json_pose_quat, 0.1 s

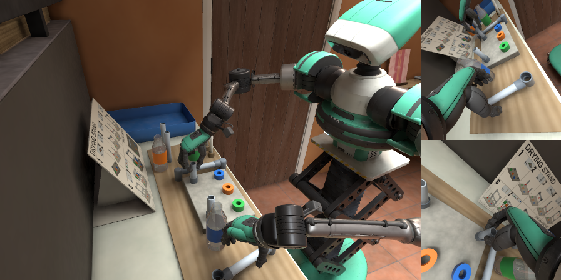R 587 -133 106, 0 -2 -100, 100 -4 0, 14, tips 14 31 124, 23 59 124, 6 62 125, -10 43 56, -22 42 51. L 566 212 84, 1 -1 -100, -20 98 -1, 69, tips 15 -5 124, 21 -89 125, 4 -89 125, -12 -90 122, -27 -89 109. Camera 812 553 639, -33 -79 -51, -92 38 1
{"right": {"position": [0.587, -0.133, 0.106], "rotation": [0.007, 0.720, 0.694, -0.008], "gripper": 0.014, "thumb": [0.014, 0.031, 0.124], "index": [0.023, 0.059, 0.124], "middle": [0.006, 0.062, 0.125], "ring": [-0.010, 0.043, 0.056], "little": [-0.022, 0.042, 0.051]}, "left": {"position": [0.566, 0.212, 0.084], "rotation": [0.002, -0.100, 0.995, -0.004], "gripper": 0.069, "thumb": [0.015, -0.005, 0.124], "index": [0.021, -0.089, 0.125], "middle": [0.004, -0.089, 0.125], "ring": [-0.012, -0.090, 0.122], "little": [-0.027, -0.089, 0.109]}}

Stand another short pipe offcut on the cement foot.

{"right": {"position": [0.587, -0.133, 0.104], "rotation": [0.007, 0.720, 0.694, -0.009], "gripper": 0.000, "thumb": [0.014, 0.034, 0.123], "index": [0.023, 0.058, 0.124], "middle": [0.006, 0.060, 0.124], "ring": [-0.010, 0.044, 0.056], "little": [-0.021, 0.041, 0.051]}, "left": {"position": [0.566, 0.212, 0.078], "gripper": 0.056, "thumb": [0.015, -0.015, 0.124], "index": [0.021, -0.081, 0.125], "middle": [0.004, -0.081, 0.125], "ring": [-0.012, -0.082, 0.122], "little": [-0.028, -0.079, 0.109]}}
